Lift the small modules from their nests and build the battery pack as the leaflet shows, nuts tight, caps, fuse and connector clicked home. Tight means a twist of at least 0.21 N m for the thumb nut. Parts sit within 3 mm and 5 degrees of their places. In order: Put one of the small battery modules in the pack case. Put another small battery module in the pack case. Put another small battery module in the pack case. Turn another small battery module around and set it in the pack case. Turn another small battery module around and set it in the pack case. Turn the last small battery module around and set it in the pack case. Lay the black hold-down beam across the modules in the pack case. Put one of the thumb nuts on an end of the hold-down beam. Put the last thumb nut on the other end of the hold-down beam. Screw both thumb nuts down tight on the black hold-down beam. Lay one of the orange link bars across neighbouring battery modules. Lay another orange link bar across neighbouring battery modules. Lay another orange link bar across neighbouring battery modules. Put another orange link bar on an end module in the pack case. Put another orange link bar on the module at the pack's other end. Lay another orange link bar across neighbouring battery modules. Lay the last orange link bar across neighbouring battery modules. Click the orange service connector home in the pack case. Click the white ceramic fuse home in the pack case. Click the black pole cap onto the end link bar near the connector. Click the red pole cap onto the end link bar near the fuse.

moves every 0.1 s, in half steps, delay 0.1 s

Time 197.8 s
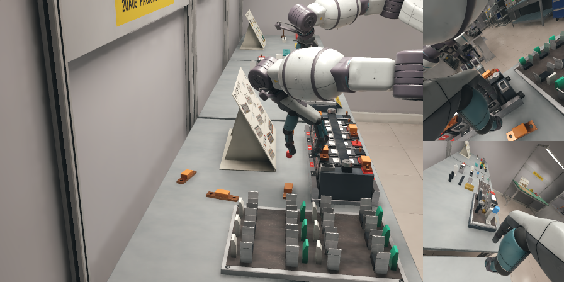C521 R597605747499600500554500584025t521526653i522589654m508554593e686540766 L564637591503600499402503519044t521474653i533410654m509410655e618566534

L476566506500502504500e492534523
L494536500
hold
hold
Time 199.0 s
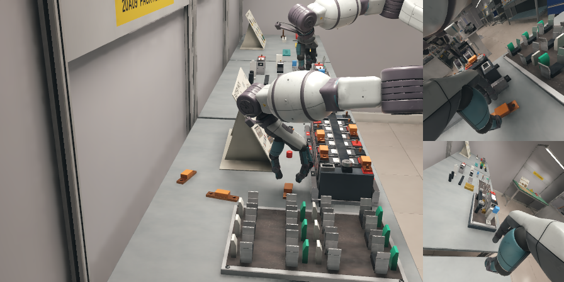C521 R597605747499600500554501584025t521526653i522589654m508554593e686540766 L559655588500600499402500521039t521471653i533411654m509412654e617575535

L500538496t500499500m500502500e498512504
L500524500t500495500i500504500m500505500e498502506
Li500505500m500505500e500504500
L500504500t500495500i500505500m500505500
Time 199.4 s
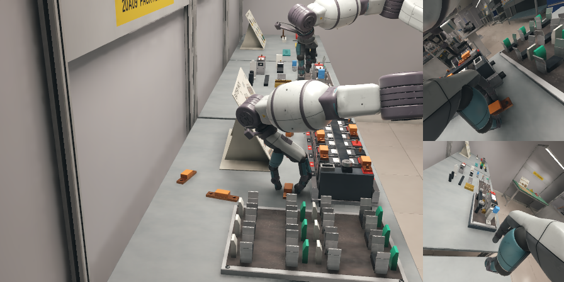C521 R597605747499600500554501584025t521526653i522589654m508554593e686540766 L558661587500600499402501521033t521469653i533414655m509416655e617577536

Lt500496500i500505500m500505500
L500500500t500496500i500505500m500505500
Lt500496500i500506500m500500499
Lt500501500i500506500m500499500
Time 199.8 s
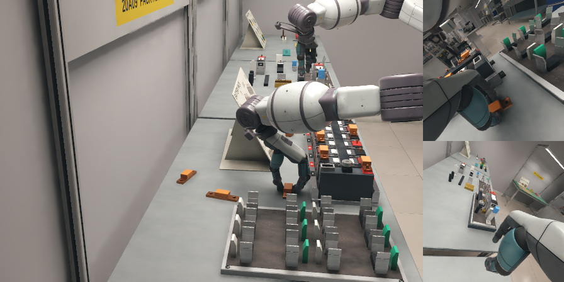C521 R597605747499600500554501584025t521526653i522589654m508554593e686540766 L559662587500600499402500521023t522464654i533421655m509421655e617577536

Lt500497499i500502499m500503499
Lt501490497i499504498m499506498
Lt501483495i499506497m499509497
L500496500t501482495i499507498
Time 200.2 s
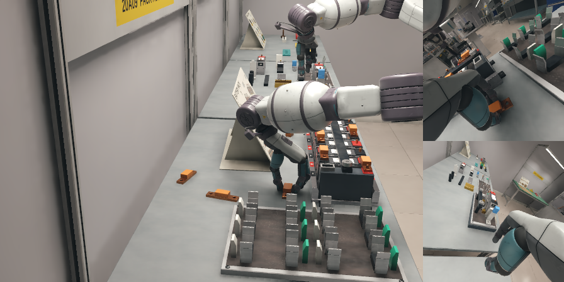C521 R597605747499600500554501584025t521526653i522589654m508554593e686540766 L559662587500600499402500521021t522464653i533422654m509422654e617578536

L500480500
L502456502t501484496
L512422505500496500500e509452483
L527394510500488500500e514438471
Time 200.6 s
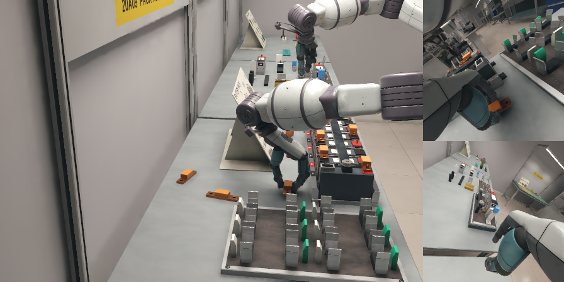C521 R597605747499600500554501584025t521526653i522589654m508554593e686540766 L559656587500600499402500520020t522463653i533422655m509422654e618573534

L545378517500478500500e521436456
Re502498500 L564382521500468500500e526444444
L577388530502458500500e533444435
L589400535502450498500e535450435
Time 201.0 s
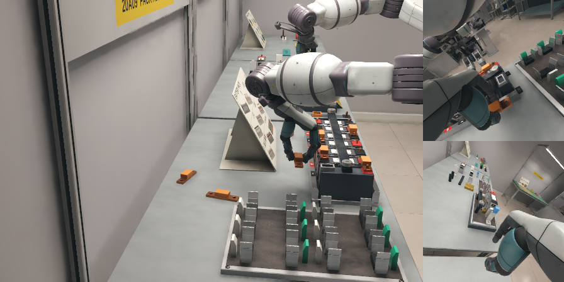C521 R597605747499600500554501584025t521526653i522589654m508554593e686539766 L569632592498600498400498502020t522462653i533422655m509422654e623560523

L596406545502444498500e541450433
L602416550502438498500e545462428
L603420558504432498500e549462428
L605430562504426498500e551462432
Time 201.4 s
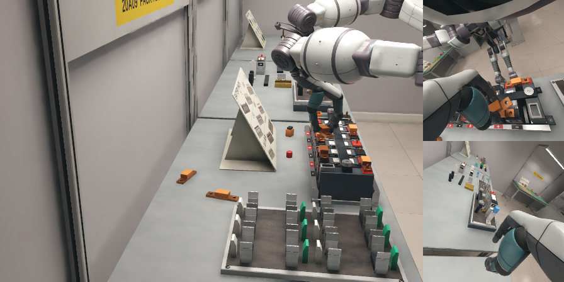C521 R597605747499600500554501584025t521526653i522589654m508554593e686539765 L589613601498600497408497461020t522462653i533422655m509422654e632550509

L606438570504422498500e553456438
L602444578506418500500e556448445
L595454585506414500500e553442460
L587462587506414500500e550428478
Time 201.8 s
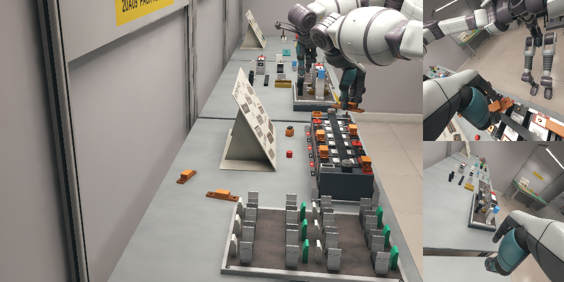C521 R597605747499600500554501584025t521526653i522589654m508554593e686539765 L610601617498600497444496417020t522462653i533422655m509422654e643538499

L573472585506420500500e546414500
L559482582506428500500e544398525
L548488576506434500500
L535492565504444502500
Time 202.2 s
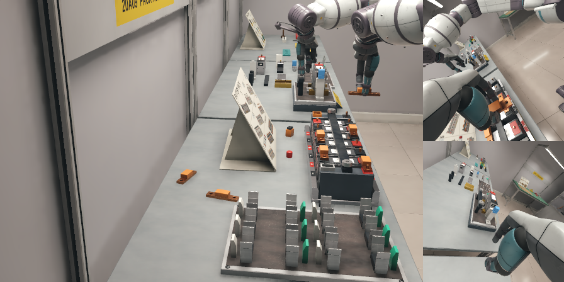C521 R597605747499600500554501584025t521526653i522589654m508554593e686539765 L624596634500600497497497400020t522462653i533422655m509422654e652516505

L524498556504452502500e526422554
L520500553502456502500e506458548
L518502553502456502500e494472551
L512506557502454502500e489472563
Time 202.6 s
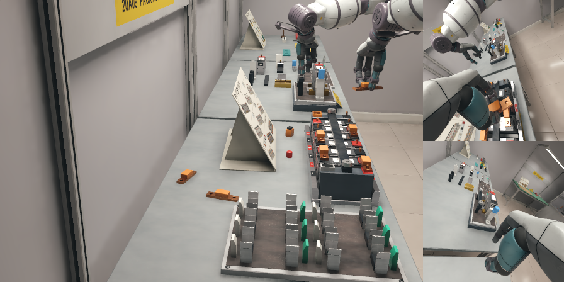C521 R597605747499600500554501584025t521526653i522589654m508554593e686540765 L630595646500600498532498405020t522462653i533422655m509422654e654504517

L511508561502452502500e488468577
L511512565502452502500e485470587
L508518572502448502500e470486601
L500528582502440502500e447510620
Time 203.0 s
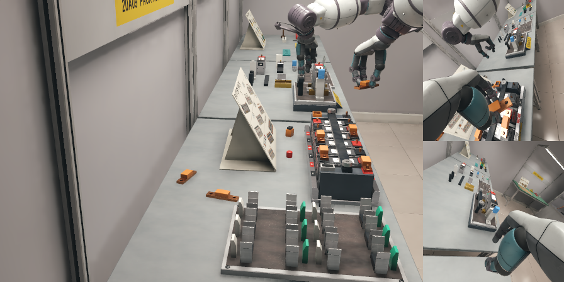C521 R597605747499600500554500584025t521526653i522589654m508554593e686539765 L632597659500600499562499422020t522462653i533422655m509422654e650499534

L495540593502434504500e429538642
L488560601502430504500e414574659
L482580604500430502500e405614668
L483596586500442502500e419624647
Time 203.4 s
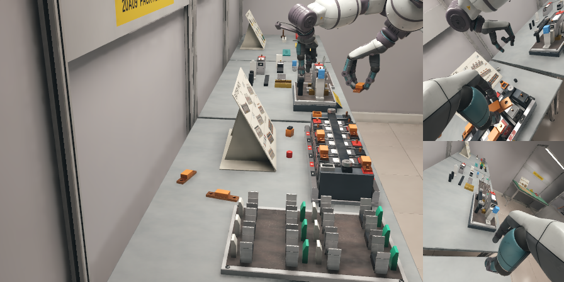C521 R597605747499600500554500584025t521526653i522589654m508554593e686539765 L630607678500600499591500460020t522462653i533422655m509422654e633514565

L485604563500458502500e451596620
L491594539502474502500e477562586
L497574518502486502500e488540555
L500548506
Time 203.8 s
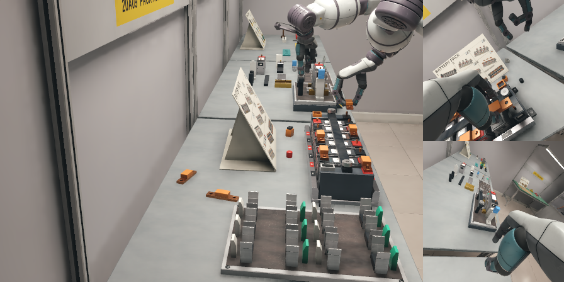C521 R596605747499600500554501584025t521526653i522589654m508554593e686539765 L627627690500600499599500486020t522462653i533422655m509422654e626529584

L500522502
hold
hold
hold
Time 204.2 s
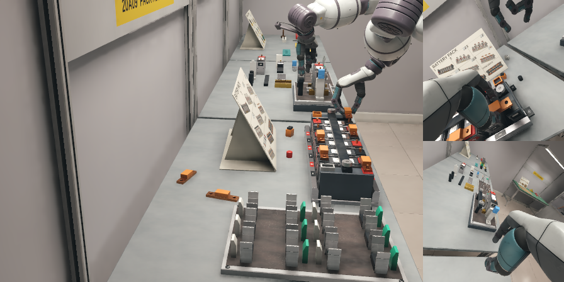C521 R597605747499600500554501584025t521526653i522589654m508554593e686539765 L627632690500600499599500487020t522462653i533422655m509422654e625531585

L502500500500500502500
L504500500500502504500
L504502498
L504502498502502502500
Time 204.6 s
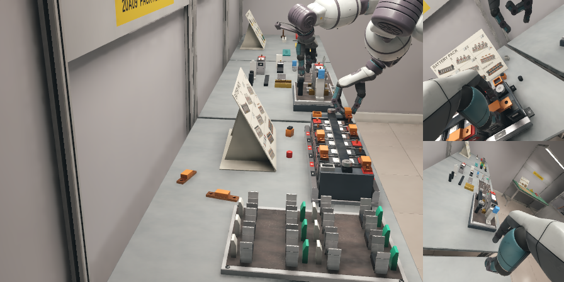C521 R597605747499600500554501584025t521526653i522589654m508554593e686539765 L627632690498600500599502486020t522462653i533422655m509422654e626531585

L504504500
L502508500
L500510500
L500512500
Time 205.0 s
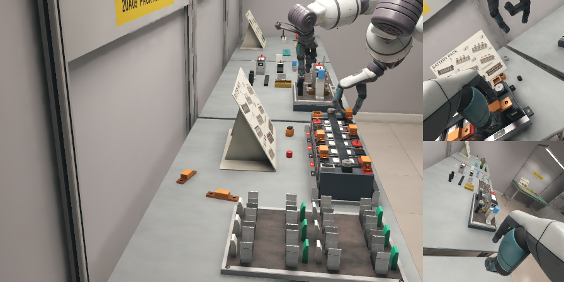C521 R597605747499600500554501584025t521526653i522589654m508554593e686539765 L628633690497600501599503486020t522462653i533422655m509422654e625532585

L500510500
L500510500
L500510500
L500512500
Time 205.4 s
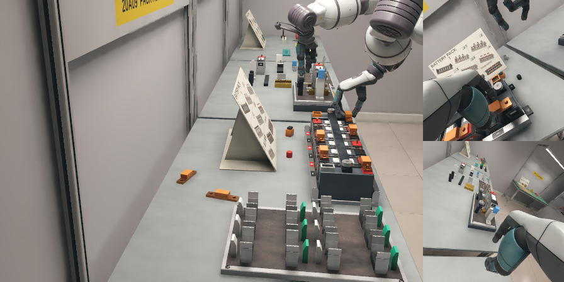C521 R597605747499600500554501584025t521526653i522589654m508554593e686539765 L628636690497600501599503486020t522462653i533422655m509422654e624533586

L500508500
hold
L500506500
L500506500500500500500
Lt500486496m500508497
Lt500493499i499504499m500504499
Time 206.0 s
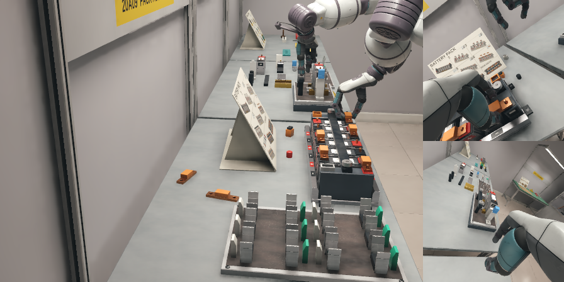C521 R597605747499600500554501584025t521526653i522589654m508554593e686539765 L628636690497600501599503486022t521464653i533421655m508422655e624534586

L500504500t501500500i500499500m499500500
L500502500t500501500m500499500
L500500500i500499500
L500484500t500500499i500499500m500499500e508484499
L500462500t500499500i500500499m500500499
L493454492500498500500t500503500i500497500m500497500
L480462481500494500500t500507500i500493500m500493500
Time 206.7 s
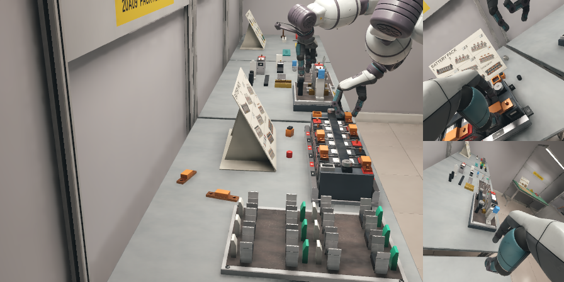C521 R597605747499600500554501584025t521526653i522589654m508554593e686539765 L628632690497600501599503486024t521465653i533420654m509421654e626530584

L455476459500486500500t500510500i500490500m500490500
L427484437500478500500t500507500e497490442
L407490419500470500500t500503500m500496500e497494430
L401490411500468500500e498496426
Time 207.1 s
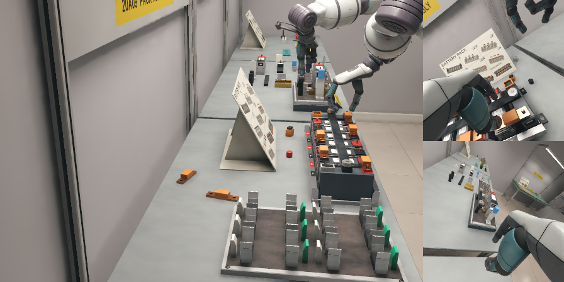C521 R597605747499600500554501584025t521526653i522589654m508554593e686539766 L617627680497600501600503498043t521474653i533410654m509411654e625528572

L401496407498468500500e498502428
L399496408498466500500e499504432
L399500408498466500500e497512436
L399500408500468500500e499512442
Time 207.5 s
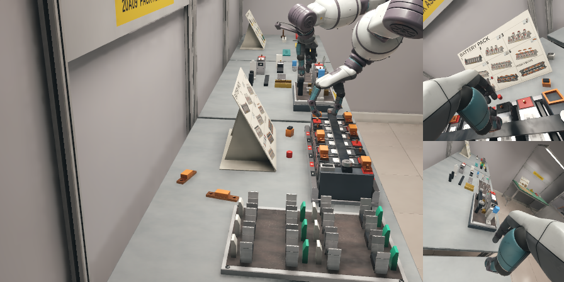C521 R597605747499600500554501584025t521526653i522589654m508554593e686539766 L595625660498600500597502522044t521474653i533410654m509410654e625530557

L401502407500468500500e502510446
L400502407500466500500e500514454
L400506405498466500500e499516460
L400506405498468502500e499518464
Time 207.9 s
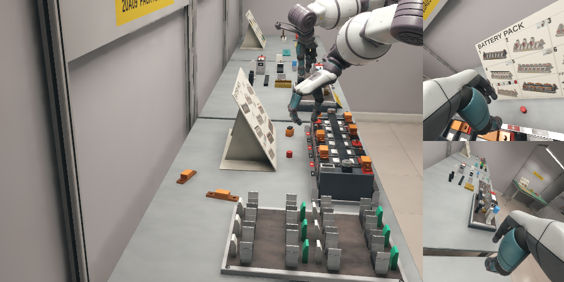C521 R597605747499600500554501584025t521526653i522589654m508554593e686539766 L574626640499600500589501545044t521474653i533410654m509410654e625533546

L402510405498468502500e498520470
L402512405500466500500e496524474
L402512405500466500500e494526478
L402516405498468502500e493528485
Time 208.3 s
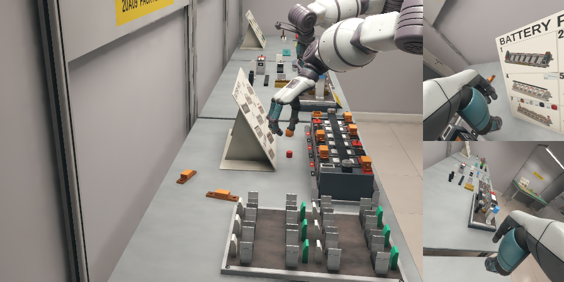C521 R597605747499600500554501584025t521526653i522589654m508554593e686539766 L554628620499600500576501565044t521474653i533410654m509410654e624538540

L404520405498468502500e490530495
L404522405500468502500e488536497
L404526405500468502500e486542501
L406534405498468500500e483544515
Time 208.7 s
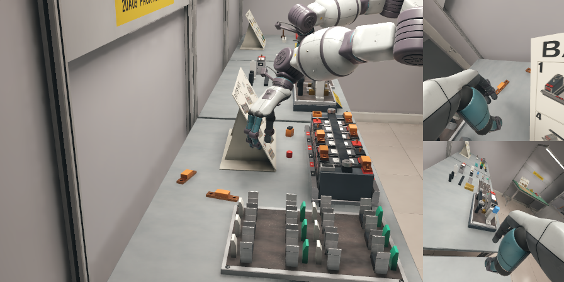C521 R597605747499600500554501584025t521526653i522589654m508554593e686539766 L534632599500600500558501581044t521474653i533410654m509410654e622545539

L411546411498470500500
L417556418500472502500
L437562437500478504500
L463558463498488504500
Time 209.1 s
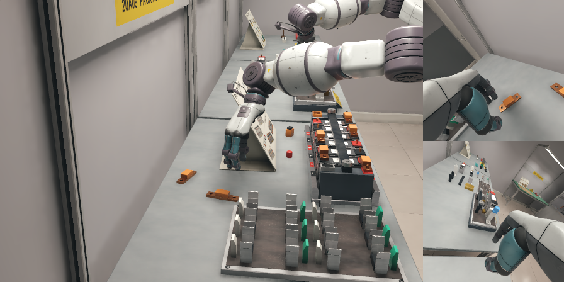C521 R597605747499600500554501584025t521526653i522589654m508554593e686539766 L516642581501600500539500592044t521474653i533410654m509410654e618558543

L485540485498496502500e491524515
L496516498
L500502504498500502500
hold
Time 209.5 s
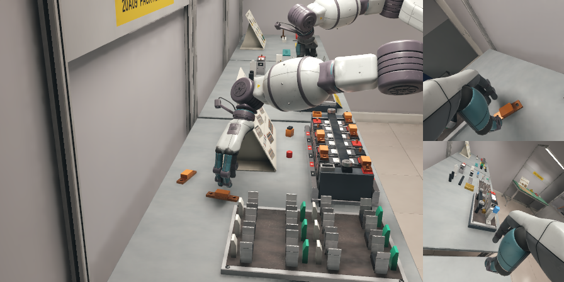C521 R597605747499600500554501584025t521526653i522589654m508554593e686539765 L512648577500600499536501593044t521474653i533410654m509410654e617561545

Lt500499500i500499500
L492510501t500497500i500502500m500502500
L482522503t500496500i500501500m500501500
L478536504t501492499i500503500m500503499
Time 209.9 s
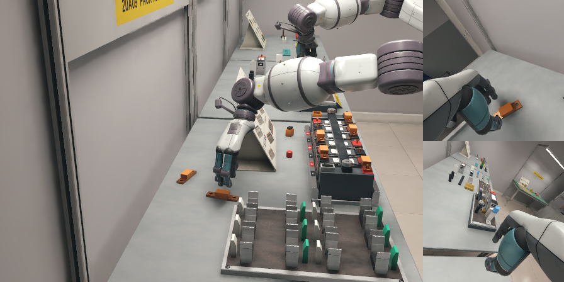C521 R597605747499600500554501584025t521526653i522589654m508554593e686539765 L511650577500600499536501593041t521472653i533411654m509411654e616563547

L478542504500498500500t500500501i500501500m500501500
L486544503t500498500m500501500
L494540500t500502501i500499501m500499501
L500530498t500497500i500502501m500502501
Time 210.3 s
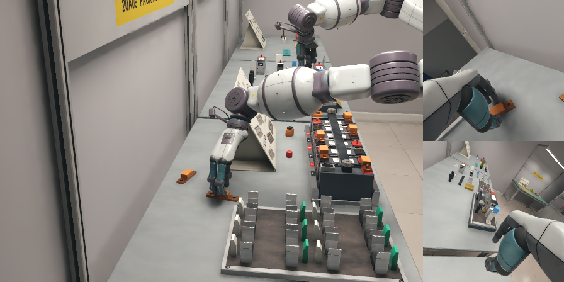C521 R597605747499600500554501584025t521526653i522589654m508554593e686539765 L508658578500600499535501594037t522469653i533412654m509412654e615571551

L500514500t500495500i500505500m500504500
Li500507500m500505500
Lt500496500i500506500m500505500
Lt500496500i500506500m500505500
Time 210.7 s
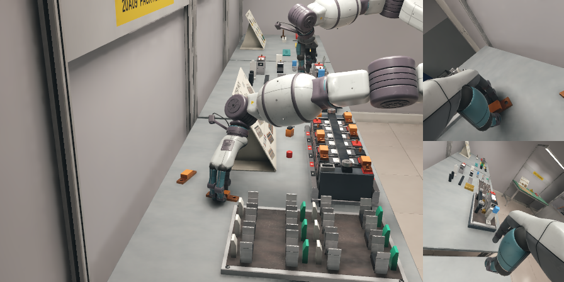C521 R597605747499600500554501584025t521526653i522589654m508554593e686539765 L508661578500600499535501594027t522465653i533417655m509417655e614572551

Lt500496500i500506500m500505500
Lt499500500i500502500m500505500
Lt500496499i500503499m500502499
Lt501489497i499505498m500503498
Lt501482495i499508497m500506497
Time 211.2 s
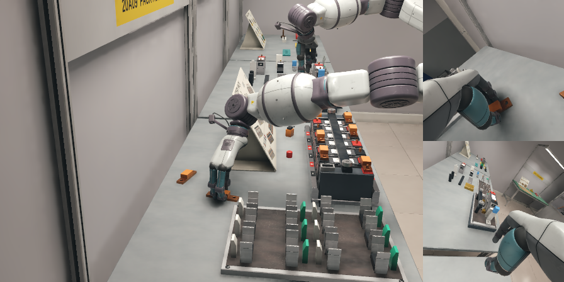C521 R597605747499600500554501584025t521526653i522589654m508554593e686539765 L508661578500600499535501594021t522463653i534422655m509421654e614572551

hold
L500488500t502483495i499509497m499507497
L500470500i499509498e502476500
L500436500e508454493
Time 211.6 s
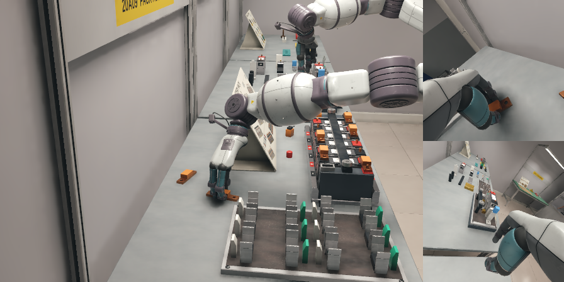C521 R597605747499600500554501584025t521526653i522589654m508554593e686539765 L508659578500600499535501594020t521462653i534422655m509421654e615570551

L504400504500502500500
L517380517500506500500
L533378534500510500500e520418474
L552392552500518500500e522416472
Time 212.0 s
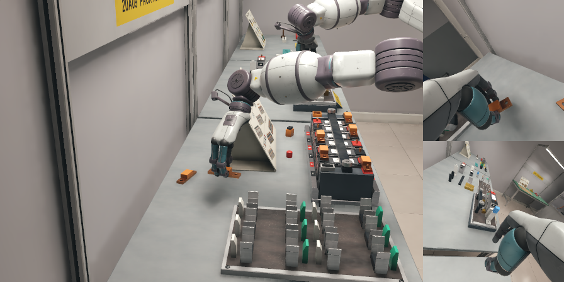C521 R597605747499600500554501584025t521526653i522589654m508554593e686539765 L511637581499600499539501592020t522462653i534422655m509421654e617556547

L568408569500524498500e524424472
L579424582500528498500e524432476
L585442590500530498500e523440484
L588454593500534498500e521450486
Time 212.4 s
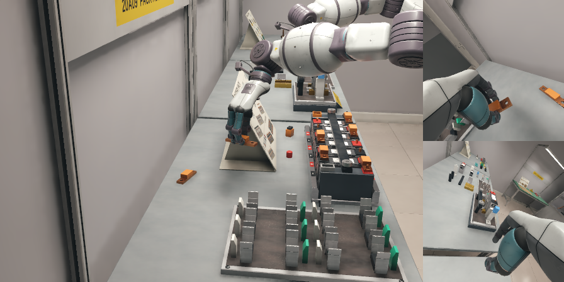C521 R597605747499600500554501584025t521526653i522589654m508554593e686539765 L527620598498600499556502583020t522461653i534422655m509421654e623541542

L590464595500536498500e517458493
L592474597500536496500e514464501
L594482599500536496500e511470509
L594488603502538496500e509476511
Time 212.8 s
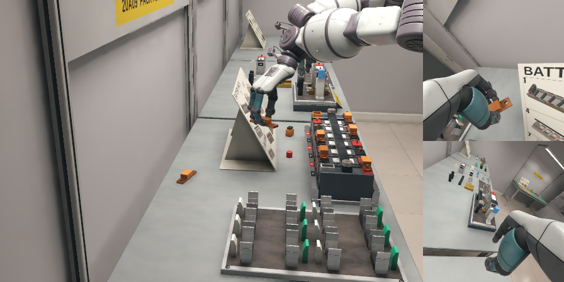C521 R597605747499600500554501584025t521526653i522589654m508554593e686539765 L545614618498600498575502566020t522461653i534422655m508421654e626532541

L592492603502540498500e505480518
L592498601502542498500e502484524
L592504603500542498500e500488528
L592512603500542498500e497494532
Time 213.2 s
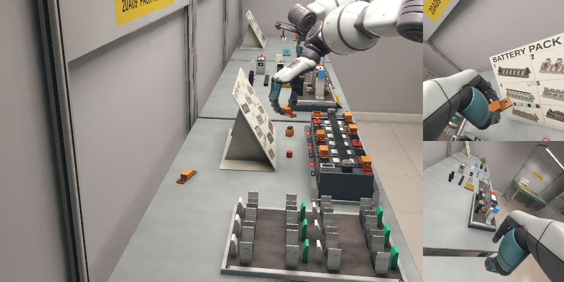C521 R597605747499600500554501584025t521526653i522589654m508554593e686539765 L565614639499600498591502541020t522461653i534422655m508421654e627529546

L590516603502544498500e495498537
L588522601502544498500e493502539
L588530599502544498500e489512545
L584542596502542498500e488516549
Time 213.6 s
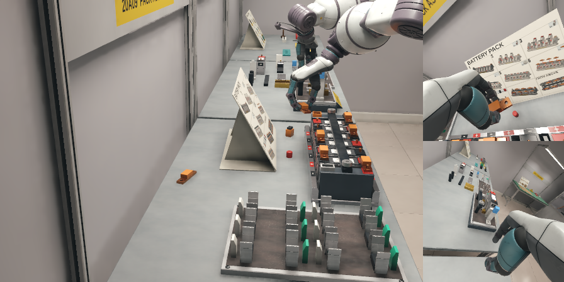C521 R597605747499600500554500584025t521526653i522589654m508554593e686539765 L583618661498600498599502510020t522461653i534422655m508421654e625529555

L579556590502540498500e484528551
L560560570502532498500e485528543
L535558541502520498500
L515540517
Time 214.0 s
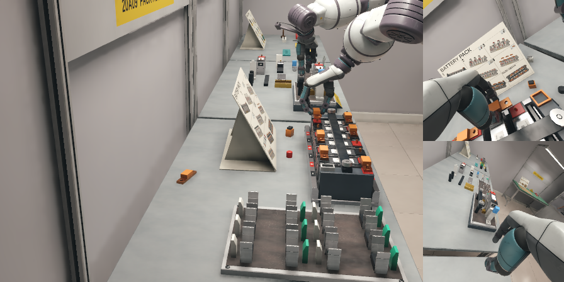C521 R597605747499600500554501584025t521526653i522589654m508554593e686539765 L596630675499600498599501488020t522461653i534422655m508421654e623534564

L504518506
hold
hold
hold
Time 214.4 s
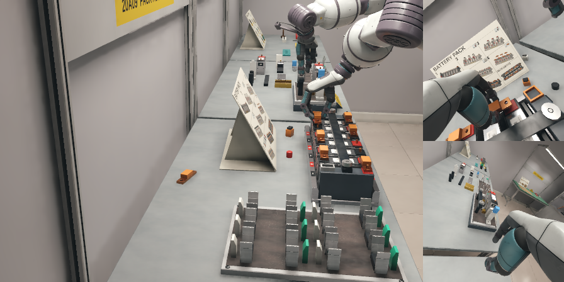C521 R597605747499600500554501584025t521526653i522589654m508554593e686539765 L596632676499600499599501487020t522461653i534422655m508421654e622535565

L500500500
L502502498
L504502496
L504502498502498502500
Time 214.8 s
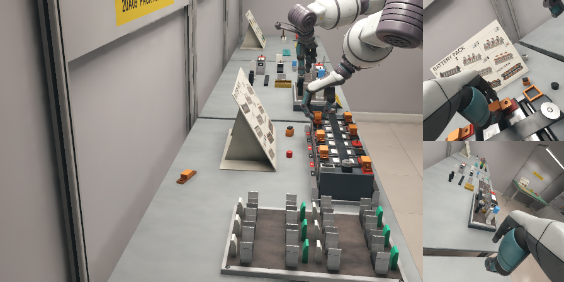C521 R597605747499600500554501584025t521526653i522589654m508554593e686539765 L597633676499600499599500487020t522461653i534422655m508421654e622536565

L502502498
L502506500
L500510500
L500512500
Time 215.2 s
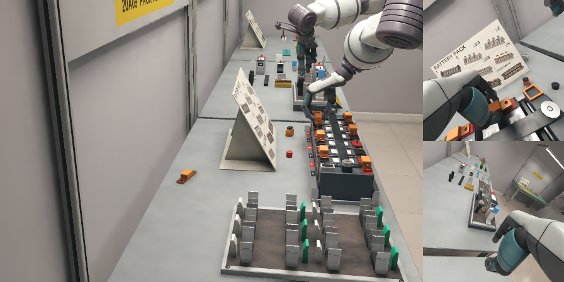C521 R597605747499600500554501584025t521526653i522589654m508554593e686539765 L597634676499600500599501488020t522461653i534422655m508421654e621536565

L500510500
L502510500
L502510500
L500510500i498510497m500507498
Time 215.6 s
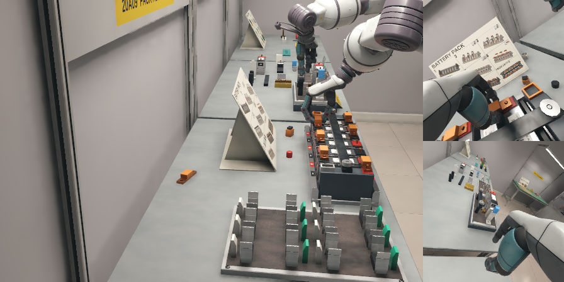C521 R597605747499600500554501584025t521526653i522589654m508554593e686539765 L597636676499600500599501488020t522461653i534422655m508421654e621538565

L500506500
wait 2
Lt502489497i499507498m500505498
Lt501497499i500502499m500501499
L500502500t500501500i500499500m500499500
L500496500
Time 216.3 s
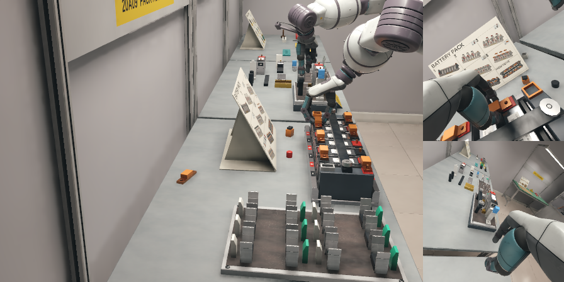C521 R597605747499600500554501584025t521526653i522589654m508554593e686539765 L597637676498600500599502488022t521463653i533421655m509420654e621538565

L500480500i500499500m500499500e508480499
L500458500t500501500i500499500m500499500
L502432500t500503500i500497500m500497500
L502418498t500506500i500494500m500495500e519458484
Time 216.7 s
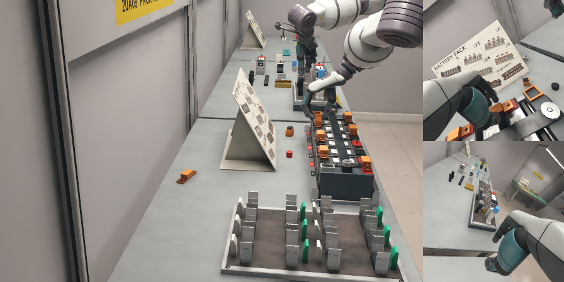C521 R597605747499600500554501584025t521526653i522589654m508554593e686539765 L597629676498600500599502488026t521465653i533419655m509418654e623533564

L500428500i500495500m500496500e517462489
L500448502e511474493
L498474502
L498492500
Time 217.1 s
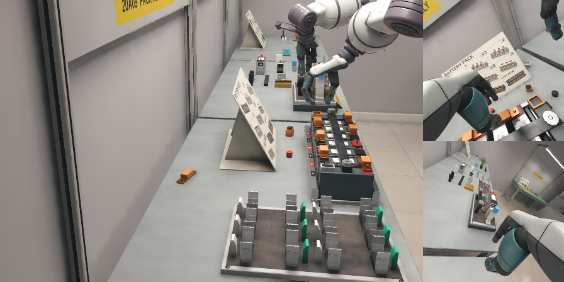C521 R597605747499600500554501584025t521526653i522589654m508554593e686539765 L597617676498600500599502488035t521470653i533414655m509415654e625527562

Li500501500
hold
hold
B501503500
B504509500
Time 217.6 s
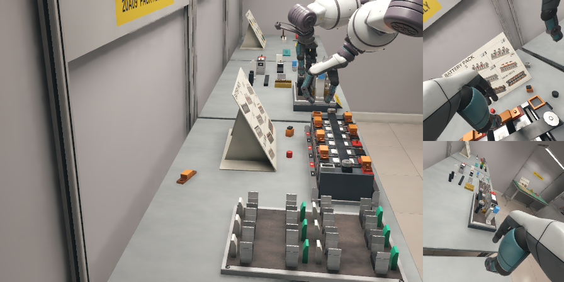C521 R597605747499600500554501584025t521526653i522589654m508554593e686539765 L597617676499600500599501488035t521470653i533415655m509414654e625528561

B506517500
B509523499
B511528499
B512532499
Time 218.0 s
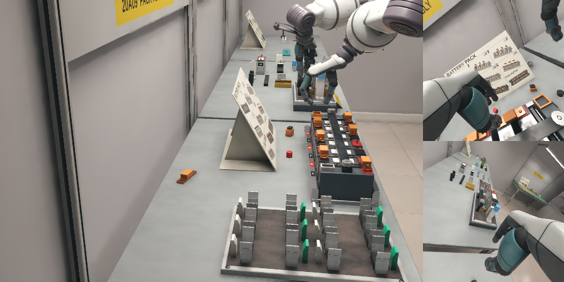C521 R593605740499600500554501584025t521526653i522589654m508554593e682539757 L593617669499600500599501488035t521470653i533415655m509415654e620527553

B513535500
B513536499
B513535499
B512533499
